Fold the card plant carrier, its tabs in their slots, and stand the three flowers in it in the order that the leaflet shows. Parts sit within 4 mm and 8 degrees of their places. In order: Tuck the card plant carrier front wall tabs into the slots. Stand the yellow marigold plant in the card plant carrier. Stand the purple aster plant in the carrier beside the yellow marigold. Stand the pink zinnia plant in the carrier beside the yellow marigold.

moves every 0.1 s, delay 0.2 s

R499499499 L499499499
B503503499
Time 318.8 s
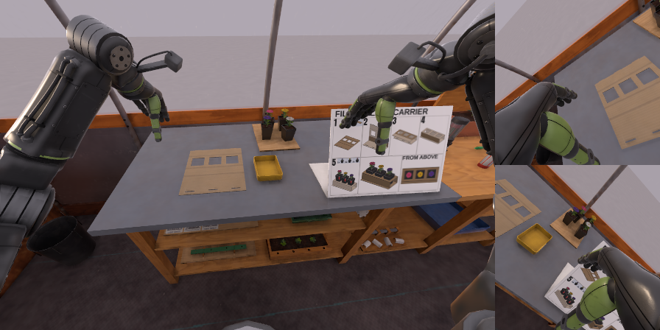C540 R565553338500600500479500598096t515488623i521606624m504606625r487607622l472604602e616559290 L438559360500600500521500402096t515512623i521394624m504394625r487393622l472396602e404557291

B511509497
B521518493
B531527490
B539535487
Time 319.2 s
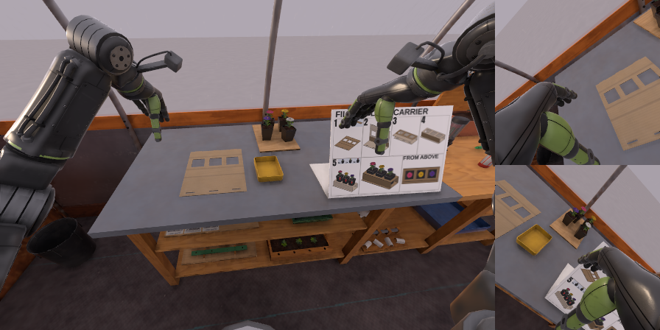C540 R564553339499600500479500598096t515488623i521606624m504606625r487607622l472604602e614559291 L438558361499600500521500402096t515512623i521394624m504394625r487393622l472396602e403557292

B544539486
B547541485
B547541484
B544538485
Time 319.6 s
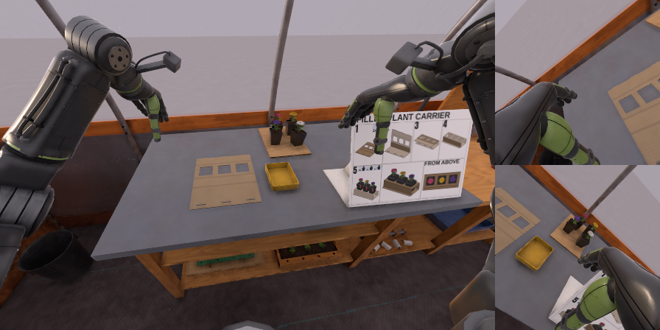C540 R565553339500600500479500598096t515488623i521606624m504606625r487607622l472604602e616559290 L438559361500600500521500402096t515512623i521394624m504394625r487393622l472396602e405557291

B539533487
B531527490
R502498497 B522519493
B511510496
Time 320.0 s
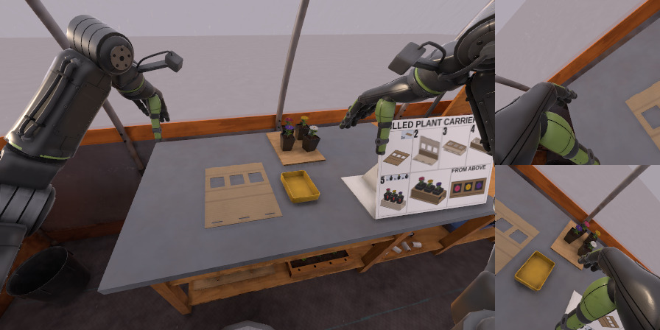C540 R565553338500600500479500598096t515488623i521606624m504606625r487607622l472604602e617559288 L439559360500600499521499402096t515512623i521394624m504394625r487393622l472396602e406557290

hold
hold
hold
hold
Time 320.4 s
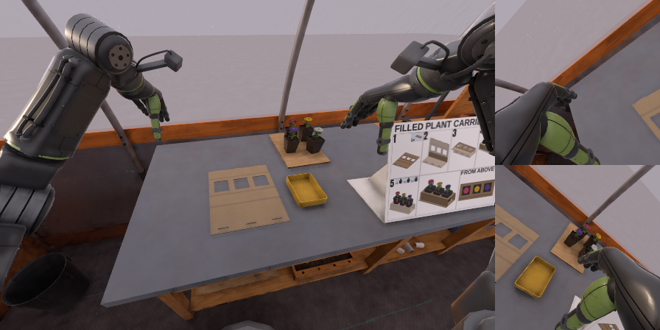C540 R565553338500600500479500598096t515488623i521606624m504606625r487607622l472604602e616559289 L439558360500600500521500402096t515512623i521394624m504394625r487393622l472396602e404557291

hold
hold
hold
hold
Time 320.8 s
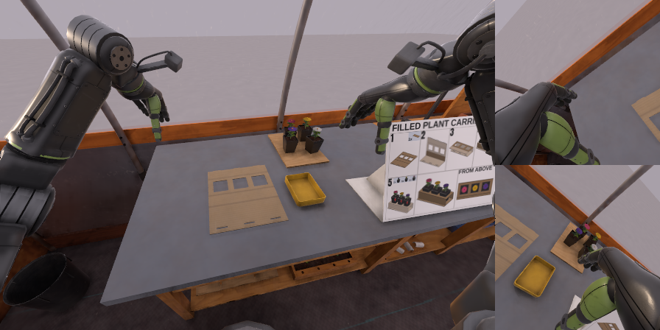C540 R565553339500600500479500598096t515488623i521606624m504606625r487607622l472604602e616559290 L438559361500600499521499402096t515512623i521394624m504394625r487393622l472396602e405557290

Lt501500500i500499500
L499499499t520488503i501493497m500496500r500499500
Lt550458495i502483492m500486497r499491497l499498499
Lt559428477i504468479m500466488r498484494l495492495
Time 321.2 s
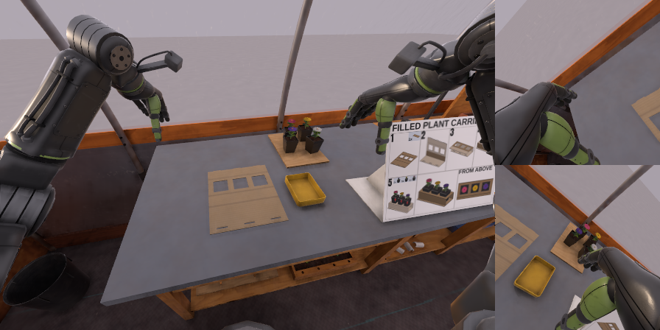C540 R565553339500600500479500598096t515488623i521606624m504606625r487607622l472604602e616559290 L438559360500600500521500402096t519510624i521394624m504393625r487393622l472396602e404557291

Lt535411458i505470478m500466485r496470483l491486489
Lt495421455m500471482l490485486
Lt478451471i502491491r497485488l493490490
Li501495495m501491491r499494494l497495494
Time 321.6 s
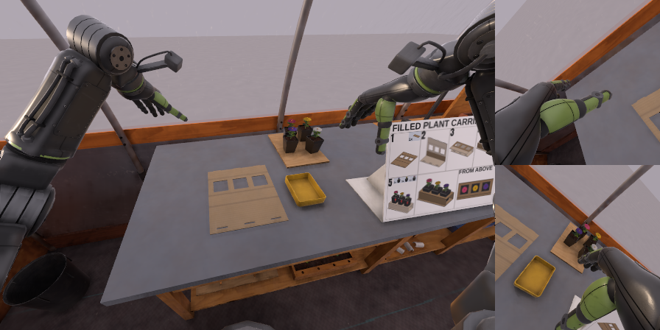C540 R565553339500600500479500598096t515488623i521606624m504606625r487607622l472604602e616559290 L438559361500600500521500402044t577418587i526363605m504355611r484365607l464383593e404557291

Lt490493497i500496495r499495494
Lr500495494l499498497
R499499499i499500500m500492500r500498500 Li500500499
Ri497500500m500470494r500475500l501490505 Lt501500500i500497496r500498498
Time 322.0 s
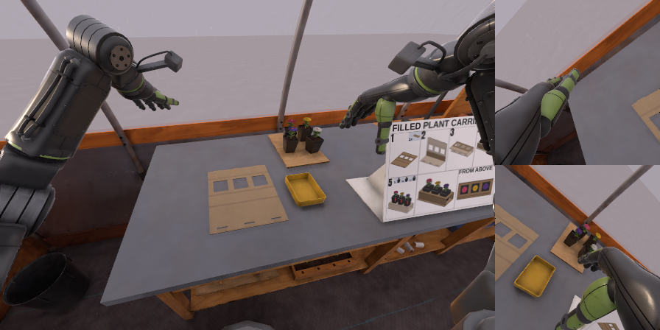C540 R565553339500600500479500598096t515488623i521606624m504606625r487607622l472604602e616559290 L438559361500600500521500402028t557397574i526360601m505347602r483357599l461380589e404557291

Ri495500500m501447474r501445484l504460505 Lt501500500
Ri495500500m502448453r502440459l507438484 Li501495494
Rm502469457r503461446l506447457
Rr501487461l503474456 Lt498499500
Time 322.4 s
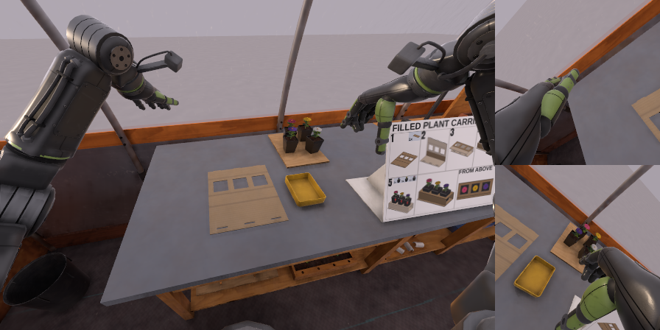C540 R565553339500600500479500598076t515488623i517605624m505553600r488553606l476564607e616559290 L438559361500600500521500402028t557397574i526360601m505347602r483355597l461380589e404557291

Rr501499483l500497472 Li500501500
Rm500500497r500500496l500501493
Rm500500499l501500498 Lt501500500i500497496
Rr500500499l501500498
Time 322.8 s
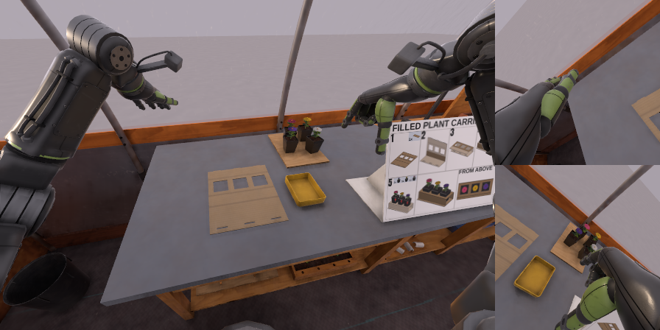C540 R565553339500600500479500598072t515488623i515605624m506544575r490540567l478539562e616559290 L438559361500600500521500402027t556396574i526362603m505347602r483355597l461380589e404557291

Lt499500500
Lt497499500
Lt496499500
Lt496499500i500501500
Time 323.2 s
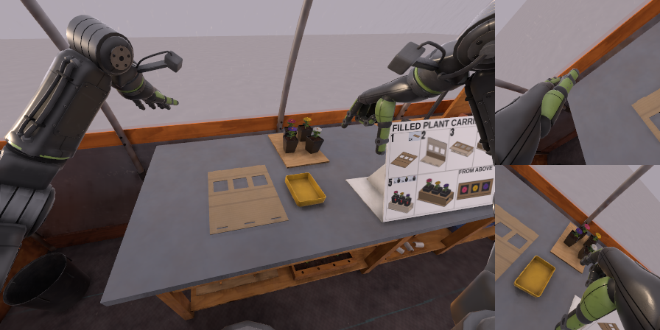C540 R565553339500600500479500598072t515488623i515605624m506544575r490540566l479539560e616559290 L438559361500600500521500402028t556396574i526359601m505347602r483355597l461380589e404557291

Lt501501500i500497496
hold
hold
R486506504t500509502i500485502e497497504 L500508492501508500500t501500500
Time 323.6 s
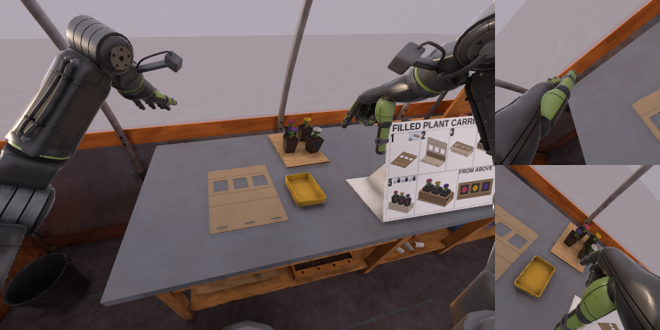C540 R565553339500600500479500598072t515488623i515605624m506544575r490540566l479539560e616559290 L438559361500600500521500402028t554396574i526360601m505347602r483355597l461380589e404557291

R472515510t500512502i500483502e495497508 L501517484501516500500
R457523516t500512501i500485501e486499518 L500527477501524499500i500501500
R449527520t500511500i500490500 L501532473502529499500i501497496
R444530522t500509500i500496500 L502534471503532499500
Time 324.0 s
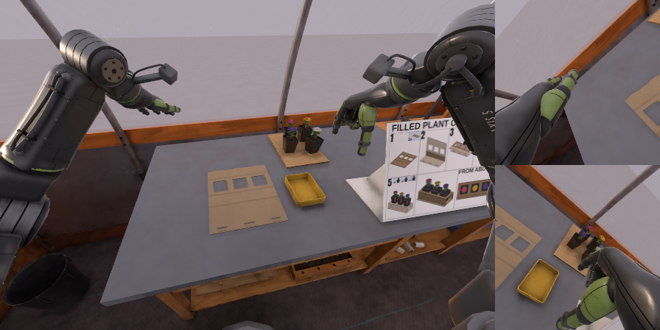C540 R555559343500600500479500598053t515499625i515589626m506544575r490540566l479539560e612559294 L439565355500600501500501400028t555396574i526360601m505347602r483355597l461380589e398565286

R444532522t500509500i500496500 L502536470502533499500
R444532522501501500500t500508500i500490499m500500499r500500499l500500499 L503536469502533498500
R444532522t500501500i500498500m500500499r499500500 L503536469502533498500
R443532522t500502500i500496500r499500500 L502536469502533499500i500501500
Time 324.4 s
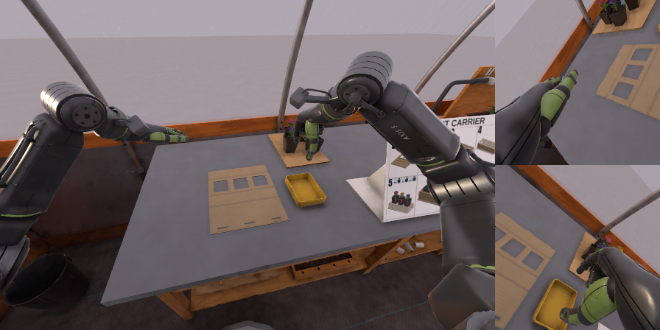C540 R531573353500600499480501598038t515510625i515582625m506544574r490540566l479539560e598564308 L441581343502600504454505411028t555396574i527359600m505347602r483355597l461380589e389580274

R443531522t500500499i500504500m500500501r500500501 L502536470502533499500i500497496
R444532522m500500501 L503536470502533499500i500497496
R445532523 L504537471502532499500
R444532523 L507542474502530499500
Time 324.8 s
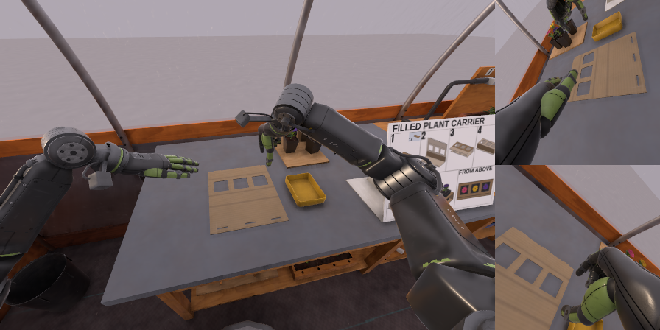C540 R507587363501600500480501598036t515511624i515581625m506544574r490540566l479539559e579569318 L442597330506600506418508444028t555396574i526360601m505347602r483355597l461380589e384590262

R444533523501501501500 L510547479501525499500
R446532523e446512505 L512542488501515499500
R449530521e447508502 L513532496500506500500
R459524516e459498501 L509517499
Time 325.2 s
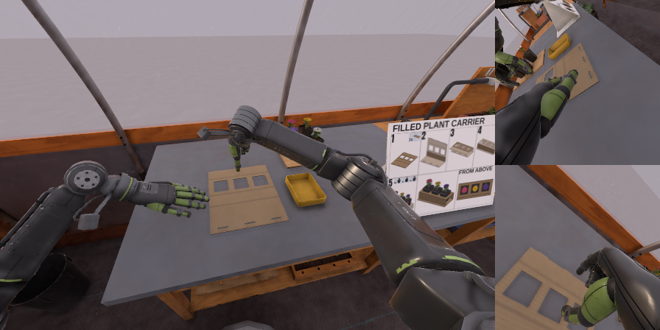C540 R483601373500600499481501598037t515511624i515582625m506544575r490540566l479539559e557573322 L446615322510599506403511476028t555396574i526360601m505347602r483355597l461380589e386598256

R473515512e473494500 L503505499500500500500
R488506506
R497501502
hold
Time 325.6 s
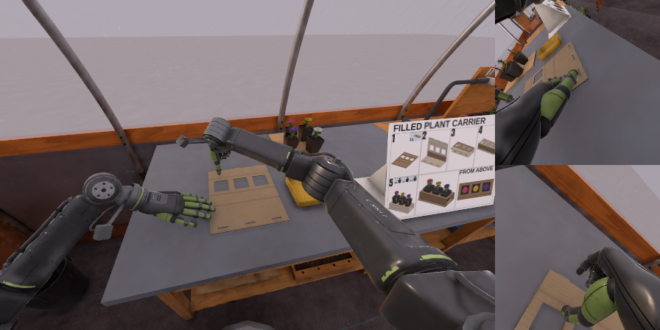C540 R470609378500600500480500598037t515511624i515582625m506544575r490540566l479539559e544572322 L448620322510599506403511478028t555396574i526360601m505347602r483355597l461380589e387600255

hold
L501499500
hold
R502498499 L502498499
hold
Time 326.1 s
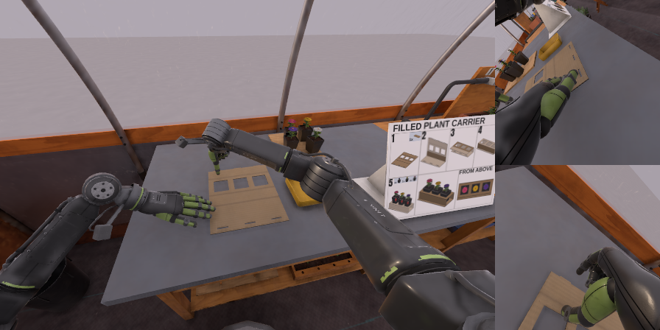C540 R470609378500600500481500598037t515511624i515582625m506544575r490540566l479539559e544572322 L448620322510599505403511477028t555396574i526360601m505347602r483355597l461380589e387600255

R502498499
L501498500
hold
hold
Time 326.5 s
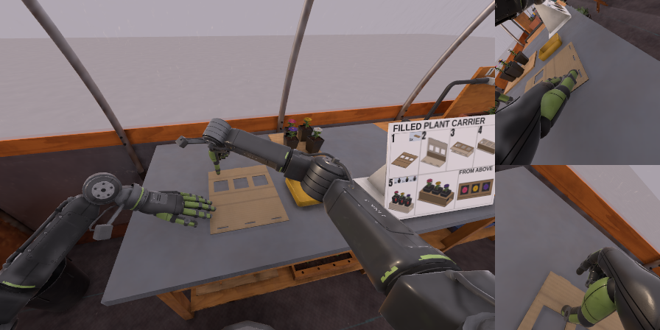C540 R470609378500600500481500598037t515511624i515582625m506544575r490540566l479539559e544572322 L448620322510599505403511477028t555396574i526360601m505347602r483355597l461380589e387600255

R502510499 L501510499
R503522498 L501520499
R503527498 L501525499
R503523499 L501524499
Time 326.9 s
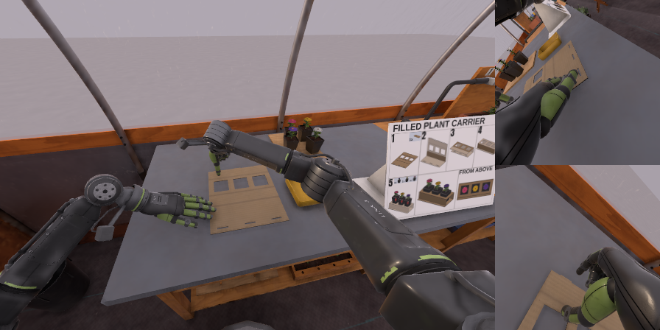C540 R470614378500600500481500598037t515511624i515582625m506544575r490540566l479539559e545575321 L448624322510599505403511477028t555396574i526360601m505347602r483355597l461380589e387602254

R502514499 L500523498
L499522498
Rt500500501 L500518498i500503503m499503504
Li501504504m500504505
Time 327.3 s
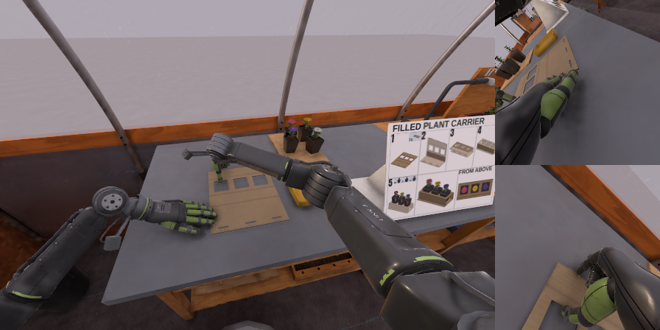C540 R471619379500600501481499598037t515511624i515583625m506544575r490540566l479539559e546578322 L448631323514599508404515477033t555396574i526354594m505342596r482353595l461380589e388605252

Rt500499501 L501512498m500505506r500503504
Li501505505m500506507r500504505
Rt500504500i500494500 Li502506505m500506508
Lm500507509
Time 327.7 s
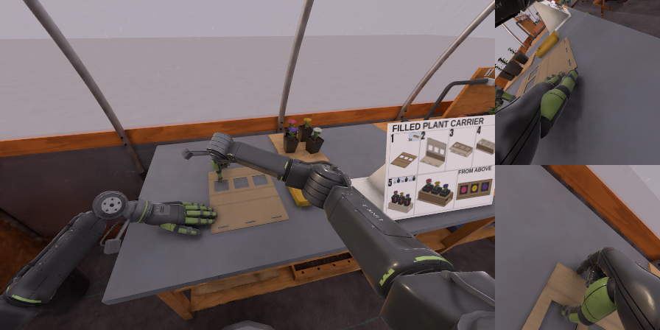C540 R471619379500600500481500598037t515512625i515583625m506544575r490540566l479539559e545577322 L448632323516598508404518478033t555396574i526353593m504342595r482353594l461380588e388606251

Li502506505
Ri500495500 Li502505504m500509511r500505506
Ri500495500 Li502506505m500510512r500506506
Rt500504500i500495500 Li502506506m500511513r500506507
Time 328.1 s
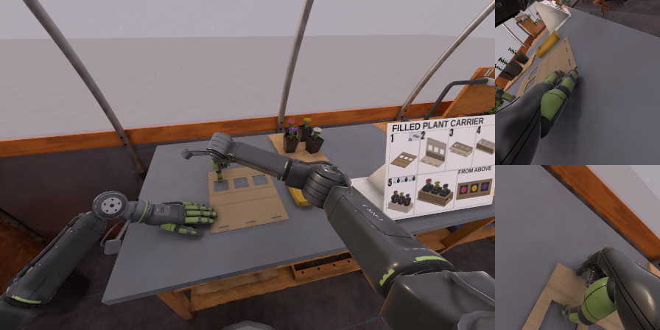C540 R471619379500600500481500598035t515512625i515579625m506544575r490540566l479539559e545578322 L448632323516598509404518477033t555396574i527354591m504341595r482352594l461379588e388606250

Rt501500500i500495500 Li502506507m500512514r500507508
Li502506508m499513514
Rt500508499i501492499m500500499r500500499 L500511498496501508500i501507508m499513515r500508508
Rt500510499i501491499m500500498r500500498l500501499 Li501507508m499514515r500508508
Rt501511499i502490499m500500497r500500497l500501498 Li501507508m499514515r500508508l499498497
Rt501509499i502489498m500500497 Li501507509m499516516
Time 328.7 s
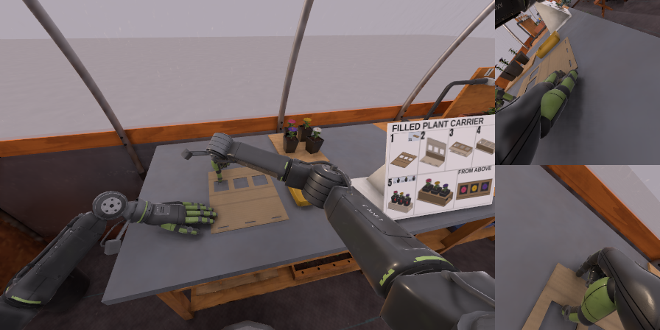C540 R471619379499600501481499598032t515513624i515578625m506544574r490540566l479539559e545578322 L448632323516598509404518478032t555396574i527355593m504343597r482354596l461379588e388606251

Rt501509499i501488498m500500497r500501498l501500498 Lm500516517r500508508
Rt501509499i501487498r500501498 Li501507509m500517517r501508508
Rt501510499i501486498 Lm500517517r501508508
Rt501512499i502484498m500500499l500500499 Li501508509r501508508
Lm500518517
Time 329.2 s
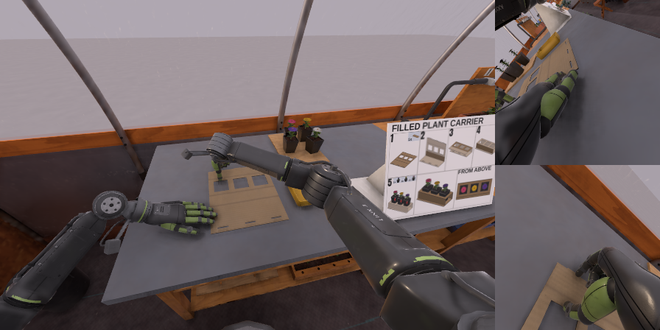C540 R471619379500600501481499598028t515517624i515577625m506544570r490541562l479539556e545577322 L449631323517598509404519478031t555396574i527356596m504345600r482356598l460380588e388606251

Rt501514498i502482497m500500499r500500499
Rt501515497i502481496m500500499l500501499 L498514497m500518517
Rt501516497i502480496r500500499 Lm500519517
Rt501517496i502479495m500500499r500501499
R501503498503500500500t501519496i502478495m500500499 Lr501506507
R501503497507500501500t501520496i502476495r500500499l500500499e510501500 Lm500519517
R501502496512500502500 Lr500505506
R502501494516500503500t501522495i502474493m500500499r500500499e517503500 Lm500519518r500504505
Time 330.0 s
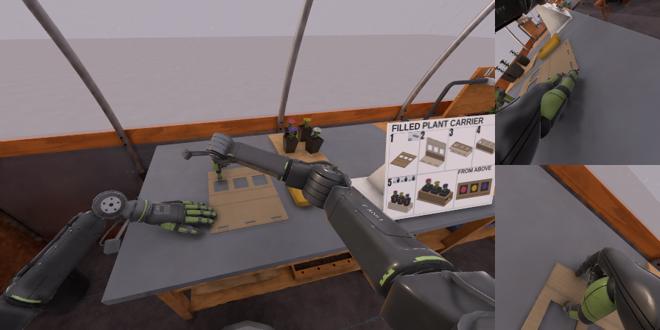C540 R471619379499600504481496598028t516518624i516577626m506544568r490542561l478541555e547577322 L449631323518598509404519478030t555396574i527357597m504346601r482357599l460380588e388606251

R502501493518500504500
R502502493518500504500t502524494i503472492r500501499e514504499 Lm500520518r501507507
R501502494517500503500t502525494i503471492m500500499l501500499e510491502 Lm500519518r501504504
R499502493516500503500t502525494i503469491e502468507 Lm500520518
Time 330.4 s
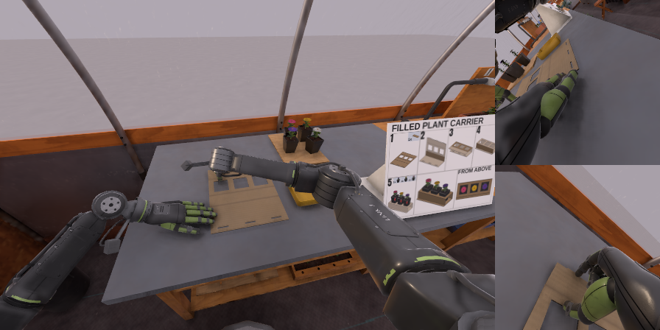C540 R471617378494596527482473595027t515519624i515578626m506544567r490541560l478540554e553578322 L449631323518598509404519478030t555396574i527357597m504345601r482356599l460379588e388606251

R498503493515499503500t502526493i503468490r500500499e491447509 Lm500519517r501503503
R499504493514499503500e478436506 Lm500520518r501505504e502499506
R502504495513500502500t504527493i505466490m500501499e468441500 Lr501503503
R502504498508500501500t504528492i505465489l500501499e474463497 Li502506507m500520517
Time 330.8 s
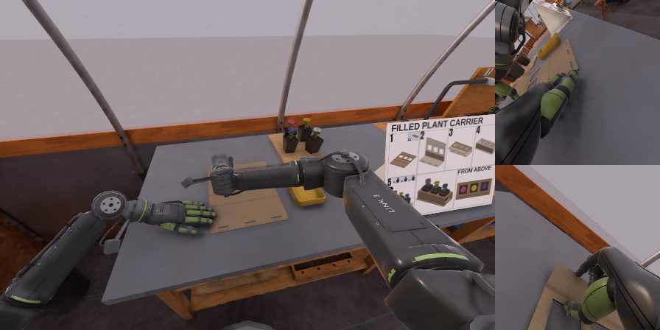C540 R470616376490587548484451586025t514520624i514578626m506544566r490542559l479540553e550558325 L448631323518598509404519478030t555396574i527357597m504346601r482356599l460379588e388606251

R502504500e488486498 Lr501502502
Rt503530491i504464488m500500499r499501499e496497499 Li502506506
Rt503530490i504463487 Li502506506m500521518l500498497
Rt503531489i504462486m500500499 Lr500502502
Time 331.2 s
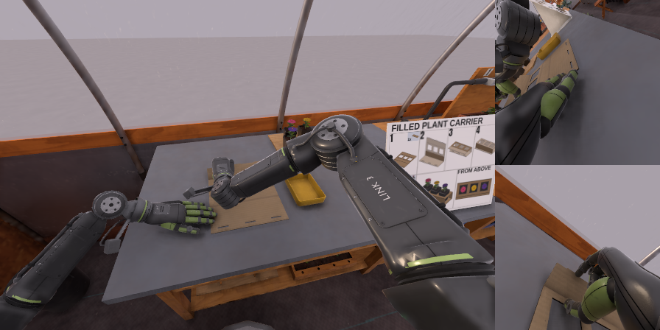C540 R471616375489582557485442580025t515521624i516577626m506545565r490542558l479541552e544548324 L449631323517598509404519478030t555396574i527356597m504346601r482356598l460379588e388606251

R500504501t503531490r500500499 Lm500522519
R500503501t502523494i502470491m500500502r500499501l501499501 Li501507507
R500499503t499490503i495512504m500500506r500498504l501498503 Li502507507
R501497500t499476506i494527508m500501507r500499505l501498506 Lm502522519r501501502
